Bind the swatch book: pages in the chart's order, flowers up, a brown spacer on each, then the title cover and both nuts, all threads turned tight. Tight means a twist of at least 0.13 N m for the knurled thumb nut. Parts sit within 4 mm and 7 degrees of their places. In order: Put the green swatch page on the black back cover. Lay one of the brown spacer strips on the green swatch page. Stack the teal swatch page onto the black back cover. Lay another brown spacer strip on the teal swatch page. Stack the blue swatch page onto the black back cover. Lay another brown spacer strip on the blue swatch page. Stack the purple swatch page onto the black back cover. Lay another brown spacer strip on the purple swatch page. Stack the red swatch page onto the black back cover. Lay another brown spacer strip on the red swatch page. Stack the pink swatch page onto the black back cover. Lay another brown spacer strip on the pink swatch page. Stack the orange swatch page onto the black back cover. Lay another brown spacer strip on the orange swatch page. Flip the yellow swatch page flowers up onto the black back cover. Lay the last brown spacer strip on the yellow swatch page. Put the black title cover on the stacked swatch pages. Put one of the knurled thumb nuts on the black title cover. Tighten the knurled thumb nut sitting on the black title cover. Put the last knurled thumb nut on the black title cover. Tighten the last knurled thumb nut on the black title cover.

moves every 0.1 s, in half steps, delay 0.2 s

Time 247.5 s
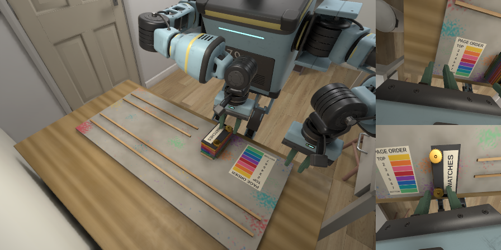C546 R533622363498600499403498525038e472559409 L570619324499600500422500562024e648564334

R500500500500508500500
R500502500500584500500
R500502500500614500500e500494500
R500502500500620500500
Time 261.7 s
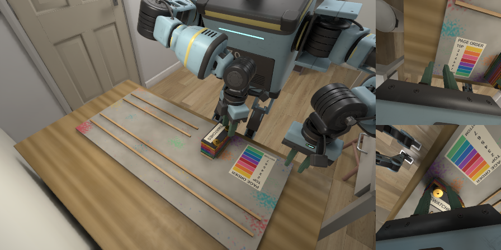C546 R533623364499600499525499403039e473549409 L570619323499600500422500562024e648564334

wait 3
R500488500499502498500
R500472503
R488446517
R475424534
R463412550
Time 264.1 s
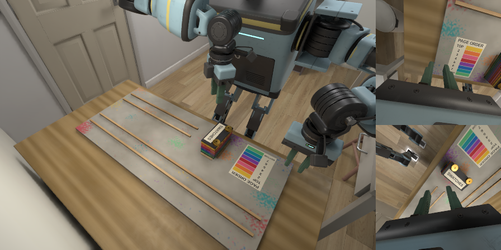C546 R522599378500600498525499403039e459535423 L570619323499600500422500562024e648564334

done
